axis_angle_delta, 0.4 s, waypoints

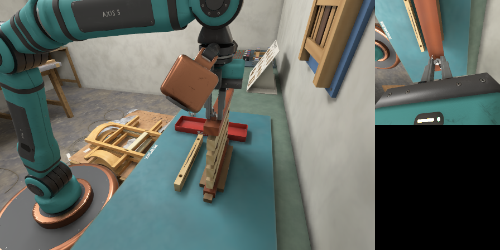R 801 75 1055, 0 0 -100, 100 7 0, 17. Camera 889 -302 1270, -33 78 -54, 93 36 -4

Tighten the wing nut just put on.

position: 0.0 -0.1 0.1; rotation: 0.00 0.00 -1.00 45.2; gripper: 0.0
